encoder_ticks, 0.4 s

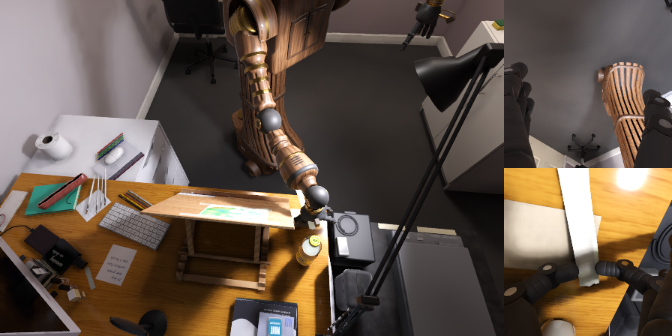R joints 44 18 47 17 -90 -73, 669 -415 750, 4 7 -100, 48 87 8, 16, tips 0 -19 128, 23 91 138, 0 15 130, -23 91 138. L joints -12 140 121 -49 56 -66, 436 370 1084, 0 0 -100, 0 -100 0, 126, tips 0 76 145, 23 -74 147, 0 -74 147, -23 -74 147. Torso joints 717. Camera 819 -799 1752, -42 31 -85, 63 78 -3
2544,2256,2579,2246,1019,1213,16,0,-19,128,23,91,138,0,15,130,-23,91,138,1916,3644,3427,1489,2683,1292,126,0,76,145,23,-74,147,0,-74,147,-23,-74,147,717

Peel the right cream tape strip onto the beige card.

2540,2247,2624,2194,987,1250,0,0,-15,127,23,89,140,0,8,128,-23,89,140,1916,3643,3426,1488,2683,1292,126,0,76,145,23,-74,147,0,-74,147,-23,-74,147,717
